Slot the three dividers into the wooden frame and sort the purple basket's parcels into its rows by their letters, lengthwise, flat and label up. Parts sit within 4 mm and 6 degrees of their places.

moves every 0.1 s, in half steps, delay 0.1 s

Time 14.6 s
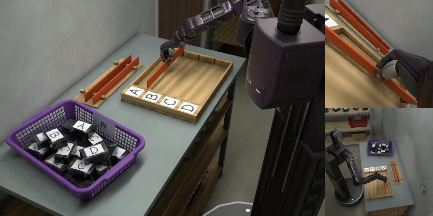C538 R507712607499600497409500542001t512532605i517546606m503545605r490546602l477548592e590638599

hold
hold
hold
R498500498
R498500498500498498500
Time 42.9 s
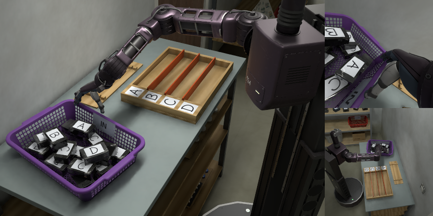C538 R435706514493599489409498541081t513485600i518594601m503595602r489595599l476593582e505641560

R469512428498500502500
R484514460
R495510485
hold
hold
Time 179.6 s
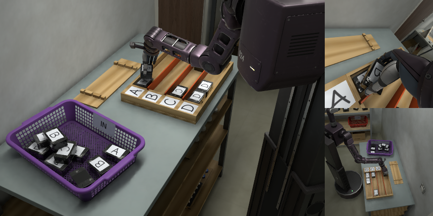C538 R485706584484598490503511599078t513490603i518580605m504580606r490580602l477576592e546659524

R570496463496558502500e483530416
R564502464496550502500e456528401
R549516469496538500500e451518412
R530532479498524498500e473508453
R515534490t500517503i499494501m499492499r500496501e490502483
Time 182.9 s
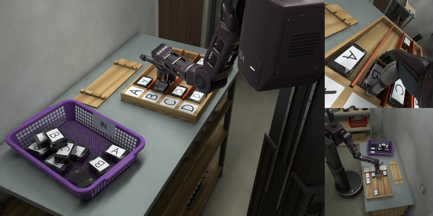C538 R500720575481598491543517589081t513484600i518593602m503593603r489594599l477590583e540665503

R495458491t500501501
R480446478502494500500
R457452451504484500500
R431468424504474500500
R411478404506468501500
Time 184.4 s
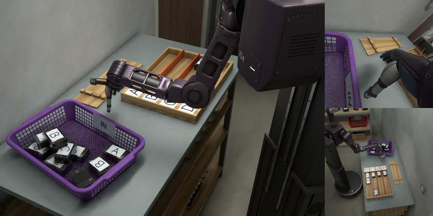C538 R450705522482598491484506598081t513484601i518594601m503595602r489595599l476593582e528663482

R399488391503464506500
R397486391503464506500
R399486391503464508500
R403486393501464508500
R417488409501468506500
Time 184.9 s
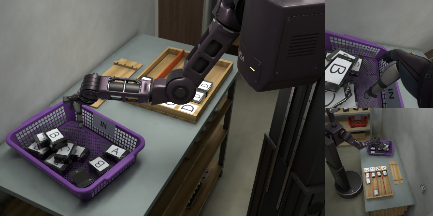C538 R426702496480597489455501590081t513484601i518594601m503595602r489595599l476593582e514656478

R437490431502476504500
R462492458500484504500
R484496478
hold
hold
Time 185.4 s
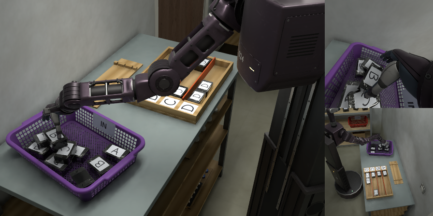C538 R412700482479597487440498580081t513484601i518594601m503595602r489595599l476593582e503647476

hold
hold
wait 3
R504498500
hold
hold
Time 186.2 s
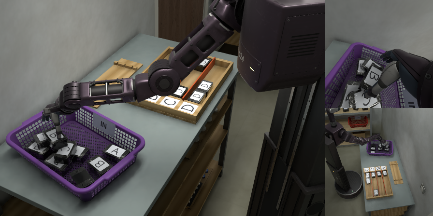C538 R412700482479597486440498580081t513484601i518594601m503595602r489595599l476593582e503647476

hold
R502516498
R502534496502500500500
R502542496
R502538498
R504524500
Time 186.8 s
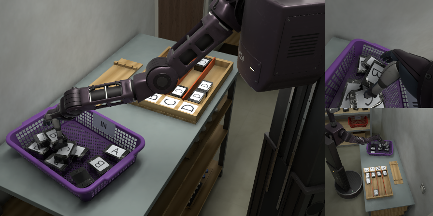C538 R412706481479597487440498580081t513484601i518594601m503595602r489595599l476593582e501646476

hold
hold
hold
Rt500504502i500495503m500495503r500496503l500495504
Rt500505503
Ri500494503m500495502r500495502
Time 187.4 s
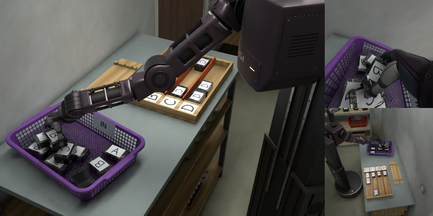C538 R412709482479597487440498580081t513485601i518594602m503594603r489595600l476592583e500644477

Rt500505502i500494502m500494501r500493501l500496503
Rt500505501i500495501m500495500
R502498498t500504501i500495501m500495500r500494500
Rt500498499i500499500m500495500r500495500
Rm500495500r500495500
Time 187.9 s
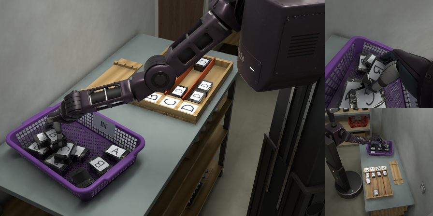C538 R412709482479597487440498580081t513491604i518586605m504585605r489585602l476585587e500644477

Rm500495500r500495500
Rt500511503i500497501m500501500r500496500l501494503
Rt500519504i500493501m500501500r500498500
Rt500524504i499491502m500499501
R502494498t499520503m500495501r501496501
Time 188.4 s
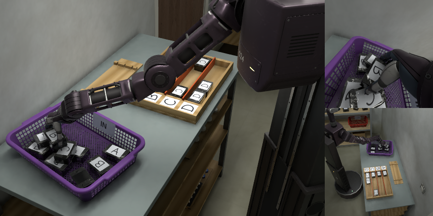C538 R412709482479597487440498580080t513491604i518584605m503584605r489582602l477581589e500644477

R502480498i500490502m500494500
R504460502t498517502
R508440521500504500500
R515430546498510498500
R527448583498520498500
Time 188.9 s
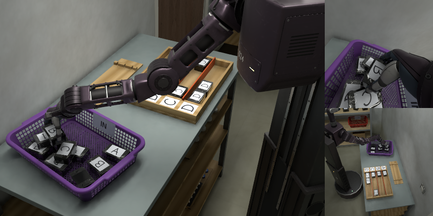C538 R412703483479597487441498580079t513493604i518584605m503584605r489583602l477579590e503647476

R536476614496526498500
R542498635496530498500
R543504643496532498500
R546508642498532498500
R550510640498532500500
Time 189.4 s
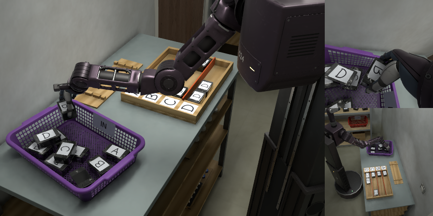C538 R420697509478597488458502591079t513493604i518584605m503583605r489583602l477579590e508653485

R558508637496532500500
R567508632496532500500
R577508627496532498500
R588508622496534500500
R597508613496532500500
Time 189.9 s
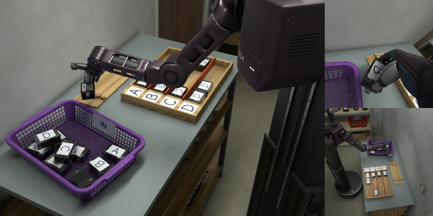C538 R433700541477597490482506598079t513493604i518584605m503583605r489583602l477579590e513655498

R608508606496532500500
R615508596496530500500e558520542
R621508591496530500500e564520539
R624506581498530500500e565518531
R629508576498530500500
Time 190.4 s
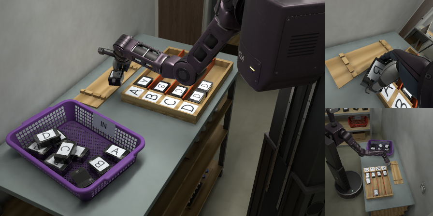C538 R458702566474596493508510599078t513493604i518584605m503583605r489583602l477579590e525660508

R629506570498528500500
R634508568496528500500
R634508566496528502500
R634508566496526502500
R622508563498524502500
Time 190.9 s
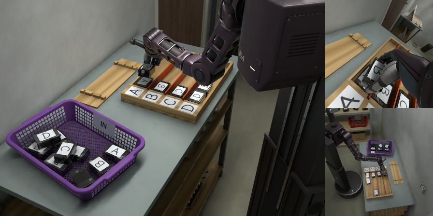C538 R489704583473596496530513594078t513493604i518584605m503583605r489583602l477579590e541663512

R609512556498522500500
R574524538498516500500
R544534521500510498500
R515528506
hold
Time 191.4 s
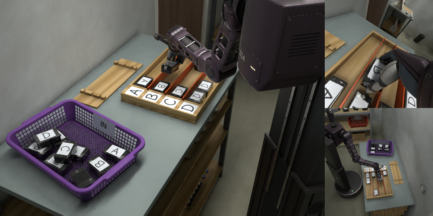C538 R510709595471596498544515588078t513493604i518584605m503583605r489583602l477579590e549663516

R500500498500500500500
R500498498
R500498498t500517502i499491501m501495500r500496501
hold
hold
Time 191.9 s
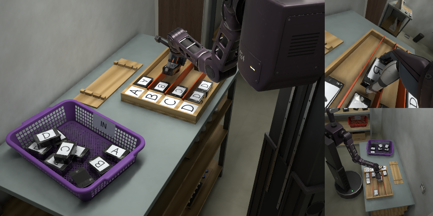C538 R511711595471596498545515588078t513493604i518584605m503583605r489583602l477579590e550663516

hold
hold
R498498498
R496498498
hold
hold
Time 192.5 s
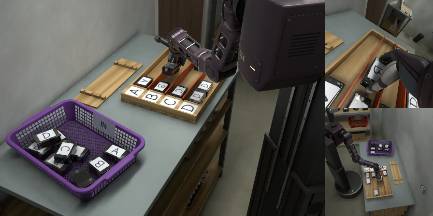C538 R511711595472596498545515588078t513493604i518584605m504583605r489583602l477579590e549663516

hold
R500518496e506500505
R500536496502500500500e504500504
R502546496
R500542498
R500526498
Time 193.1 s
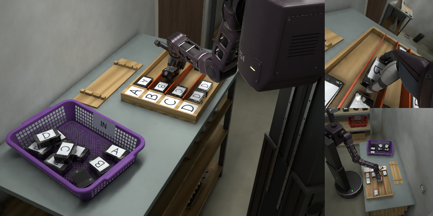C538 R511716595471596499545514588078t513493604i518584605m504583605r489583602l477579590e550663517

hold
R500502496
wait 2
R500502496t500508501i500495501m500497500r500498500
R501502494t500501500i500499500m500499500r500500501l499500500
R499502492t500498500i500502500m500502500r500502500l500502499
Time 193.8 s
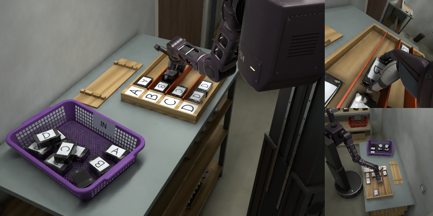C538 R511720595472596499544514588079t513493604i518584605m504583605r489583602l479580590e549663517

R497500490t500497500i500503500m500505500r500504500l499503499
R497496492t500494498i500509497m500511498r500510497l498511494
R497488494t500493496i500509496m500510497r500509497l497512493
R497468494500498500500t500495498i500506497m500506498r500507498
R495448489500494500500t500498499r500503499l497506496
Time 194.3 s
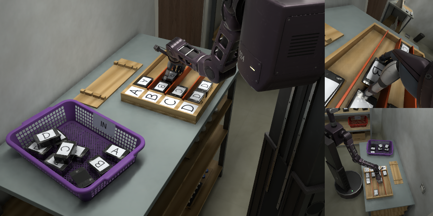C538 R510719593472596499544514588081t513486602i518592603m504593604r489592600l479589585e549663516

R484448476500482498500t501500500l498503497
R472460461500468496500t500501500l499500500
R456472441501452494500
R447476430501440492500l500499500
R442478422501436492500
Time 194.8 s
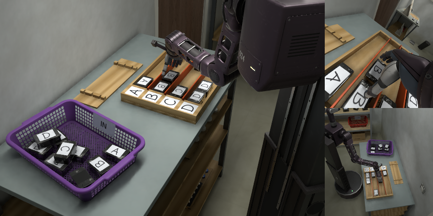C538 R506710587475597494528513595081t513485601i518594601m504595603r489595599l476592583e553664513

R440478419503432492500
R440478417503432492500
R440478417503432492500l500502499
R440478417503434494500
R438478417505434494500
